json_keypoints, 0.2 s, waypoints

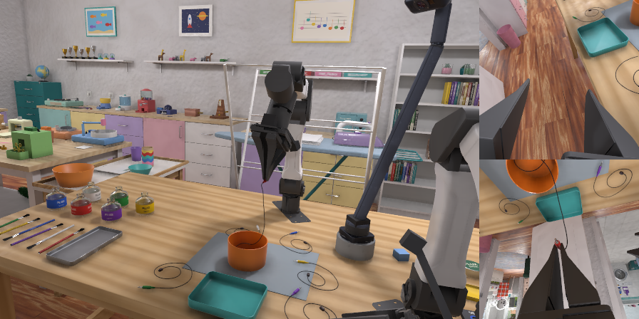R 278 23 237, 38 36 -85, -74 67 -5, 5. L 287 374 135, 71 -56 -42, -70 -55 -45, 75. Camera 532 699 448, -26 -94 -24, -97 26 4
{"right": {"points": [232.7, -20.9, 338.7, 287.8, 14.4, 237.3, 269.2, 31.1, 236.1]}, "left": {"points": [201.6, 441.8, 185.3, 253.3, 348.2, 113.1, 320.2, 400.1, 156.3]}}

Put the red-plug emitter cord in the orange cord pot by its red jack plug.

{"right": {"points": [234.7, -20.9, 336.1, 288.9, 15.0, 234.8, 274.4, 28.7, 233.9]}, "left": {"points": [201.6, 441.8, 185.3, 253.4, 348.1, 113.1, 320.2, 400.0, 156.3]}}
